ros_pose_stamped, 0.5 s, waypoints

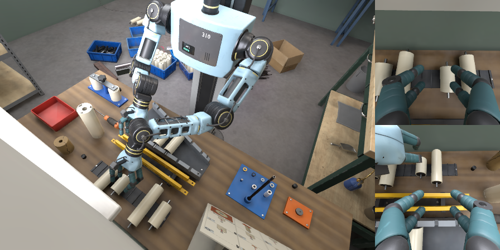R 516 -43 896, 57 0 -82, 0 -100 0, 49, tips 19 -33 131, 19 32 131, -19 33 132, -19 -33 131. L 666 56 861, 57 0 -82, 0 -100 0, 49, tips 19 32 131, 19 -33 131, -19 -33 131, -19 33 131. Base. Camera 767 350 1555, -53 -29 -80, -56 83 7
right_pose: {position: {x: 0.5164, y: -0.0429, z: 0.8964}, orientation: {x: -0.955, y: 0.000, z: -0.298, w: 0.002}}
right_gripper: {position: 0.0486}
right_thumb: {thumb_x: 0.0186, thumb_y: -0.0327, thumb_z: 0.1313}
right_index: {index_x: 0.0186, index_y: 0.0321, index_z: 0.1313}
right_middle: {middle_x: -0.0186, middle_y: 0.0326, middle_z: 0.1316}
right_ring: {ring_x: -0.0186, ring_y: -0.0328, ring_z: 0.1313}
left_pose: {position: {x: 0.6663, y: 0.0558, z: 0.8606}, orientation: {x: 0.955, y: 0.001, z: 0.297, w: 0.001}}
left_gripper: {position: 0.0487}
left_thumb: {thumb_x: 0.0186, thumb_y: 0.0322, thumb_z: 0.1313}
left_index: {index_x: 0.0186, index_y: -0.0327, index_z: 0.1312}
left_middle: {middle_x: -0.0186, middle_y: -0.0328, middle_z: 0.1312}
left_ring: {ring_x: -0.0186, ring_y: 0.0330, ring_z: 0.1314}
base: {forward: 0.0000, left: 0.0000, turn_left: 0.000}

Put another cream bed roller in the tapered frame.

right_pose: {position: {x: 0.5707, y: -0.1094, z: 0.8825}, orientation: {x: -0.954, y: 0.001, z: -0.301, w: 0.000}}
right_gripper: {position: 0.0493}
right_thumb: {thumb_x: 0.0186, thumb_y: -0.0328, thumb_z: 0.1313}
right_index: {index_x: 0.0186, index_y: 0.0322, index_z: 0.1313}
right_middle: {middle_x: -0.0186, middle_y: 0.0327, middle_z: 0.1316}
right_ring: {ring_x: -0.0186, ring_y: -0.0329, ring_z: 0.1316}
left_pose: {position: {x: 0.6801, y: 0.0239, z: 0.8432}, orientation: {x: 0.954, y: 0.000, z: 0.300, w: 0.003}}
left_gripper: {position: 0.0489}
left_thumb: {thumb_x: 0.0186, thumb_y: 0.0329, thumb_z: 0.1305}
left_index: {index_x: 0.0186, index_y: -0.0330, index_z: 0.1312}
left_middle: {middle_x: -0.0186, middle_y: -0.0329, middle_z: 0.1312}
left_ring: {ring_x: -0.0186, ring_y: 0.0338, ring_z: 0.1322}
base: {forward: -0.0001, left: 0.0002, turn_left: 0.000}
